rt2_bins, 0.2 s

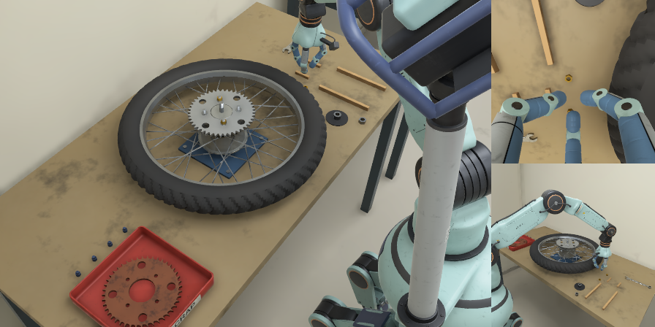R 520 -278 99, 1 -1 -100, 56 83 0, 20, tips 0 -18 146, 16 9 147, -15 9 146. Base. Camera -168 777 1083, 44 -49 -75, -76 -66 -1

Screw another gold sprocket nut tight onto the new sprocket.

0 128 123 104 128 130 184 220 128 128 128 128 128 128 128 128 128 128 128 128
